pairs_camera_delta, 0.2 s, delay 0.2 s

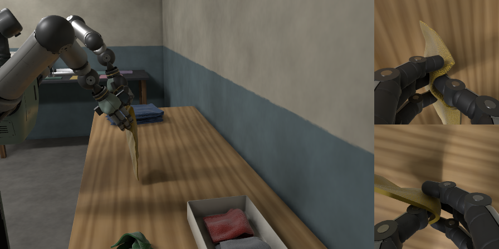R -239 0 1372, 50 71 50, 47 26 -84, 0, tips 0 -9 145, 23 -6 143, 0 9 148, -23 -3 144. L -273 -81 1568, 31 89 34, 94 -25 -21, 2, tips 0 6 143, 23 -2 144, 0 -13 147, -23 -4 145. Base. Camera 674, 0 -96 -29

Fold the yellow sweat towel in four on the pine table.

R: position x=+15 y=+37 z=+14 rotation rx=-0.2 ry=+0.2 rz=+0.1 thumb thumb_x=+0 thumb_y=+16 thumb_z=-8 index index_x=+0 index_y=+0 index_z=+0 middle middle_x=+0 middle_y=-15 middle_z=-6 ring ring_x=+0 ring_y=-2 ring_z=-1 | L: position x=-5 y=+14 z=+5 rotation rx=-3.3 ry=-8.1 rz=+1.4 grip=-2 thumb thumb_x=+0 thumb_y=-10 thumb_z=-5 index index_x=+0 index_y=+1 index_z=+0 middle middle_x=+0 middle_y=+11 middle_z=-4 ring ring_x=+0 ring_y=+3 ring_z=-1
